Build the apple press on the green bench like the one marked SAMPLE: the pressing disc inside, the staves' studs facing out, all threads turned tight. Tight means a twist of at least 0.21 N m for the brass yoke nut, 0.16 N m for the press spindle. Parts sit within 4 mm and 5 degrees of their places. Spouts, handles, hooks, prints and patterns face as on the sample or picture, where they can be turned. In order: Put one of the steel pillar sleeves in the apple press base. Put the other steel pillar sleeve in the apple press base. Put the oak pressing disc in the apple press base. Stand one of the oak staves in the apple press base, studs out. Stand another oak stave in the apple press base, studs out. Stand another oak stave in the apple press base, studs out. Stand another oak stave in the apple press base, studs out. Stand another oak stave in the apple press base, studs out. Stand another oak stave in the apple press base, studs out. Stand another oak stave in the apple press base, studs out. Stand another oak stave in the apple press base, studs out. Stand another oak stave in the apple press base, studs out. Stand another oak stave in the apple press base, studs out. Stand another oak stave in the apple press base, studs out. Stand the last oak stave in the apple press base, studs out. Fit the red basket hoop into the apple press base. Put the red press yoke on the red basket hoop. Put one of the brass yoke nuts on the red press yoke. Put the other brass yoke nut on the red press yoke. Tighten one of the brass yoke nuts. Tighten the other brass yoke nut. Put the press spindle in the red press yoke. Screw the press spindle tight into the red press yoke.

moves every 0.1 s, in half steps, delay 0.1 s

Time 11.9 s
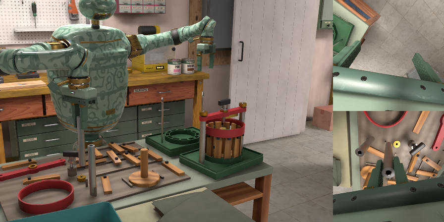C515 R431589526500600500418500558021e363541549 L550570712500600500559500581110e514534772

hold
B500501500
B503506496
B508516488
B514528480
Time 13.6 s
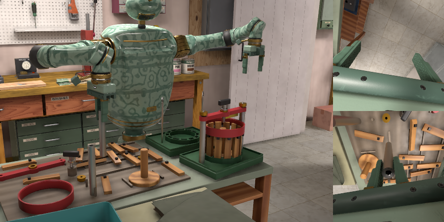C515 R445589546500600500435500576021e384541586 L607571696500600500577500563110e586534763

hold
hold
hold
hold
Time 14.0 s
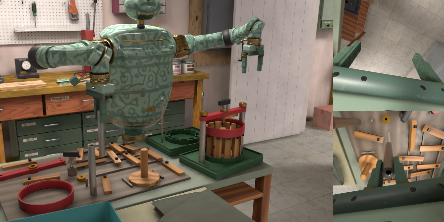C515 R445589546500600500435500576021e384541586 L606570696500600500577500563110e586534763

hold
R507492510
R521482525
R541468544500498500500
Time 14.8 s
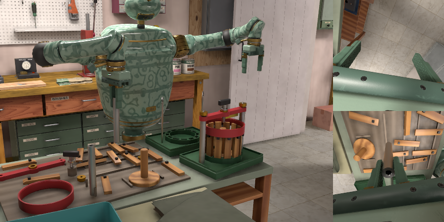C515 R460577563499600499433500575021e392537582 L606570695500600500577500563110e586534763

R587432594501496499500
R587434594501494499500
R588432596
R588432596501496499500
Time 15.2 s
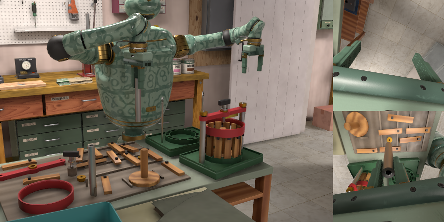C515 R480562585500600500431500572021e409530578 L606570695500600500577500563110e586534763

R587434594501496499500
R587438594501496499500
R588442596500496500500
R589456597500496500500
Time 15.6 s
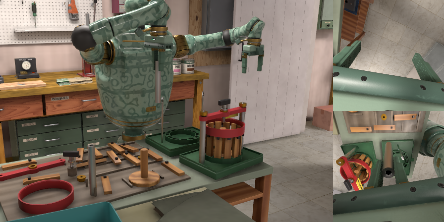C515 R496551602499600500429500570021e432521580 L606570695500600500577500563110e586534763

R594468601500494497500
R595484606
R595494606501496499500
R598500606501496499500
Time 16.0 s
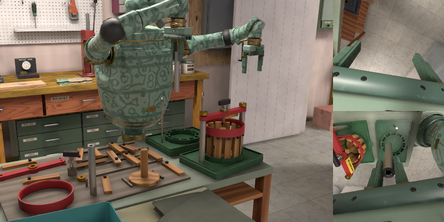C515 R515547624499600500427500568021e457517589 L606570695500600500577500563110e586534763

R596502604500494497500
R587502594
R574502581
R554502557501498499500
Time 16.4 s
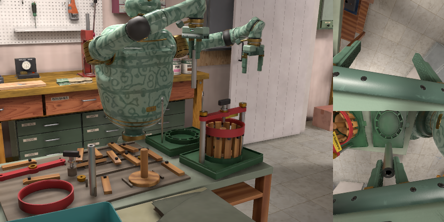C515 R533547644499600500425500566021e476515605 L606570696500600500577500563110e586534763

R534502536
R517500515
R504498504
hold
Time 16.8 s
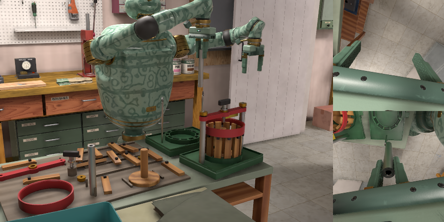C515 R537548648500600500424500565021e480515610 L606570696500600500577500563110e586534763

hold
hold
hold
R499498499
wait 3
R501500499
R503502497
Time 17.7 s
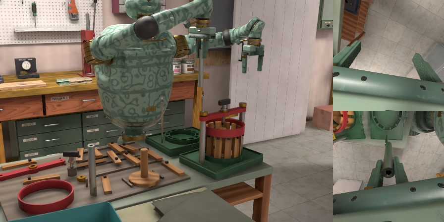C515 R537548648500600500424500566021e480515610 L606570696500600500577500563110e586534763

R506506497
R507510496497500500500
R507510496
R507510496
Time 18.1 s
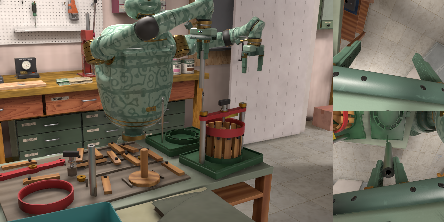C515 R539550647500600499425500566021e481516611 L606570695500600500577500563110e586534763

R503512497
R499512499
R497512500
R499512501
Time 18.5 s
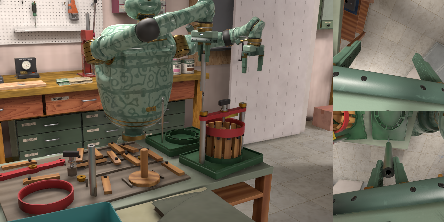C515 R540553647500600499424501565021e481518610 L606570695500600500577500563110e586534763

R500510500
R500506500
R499502501
hold
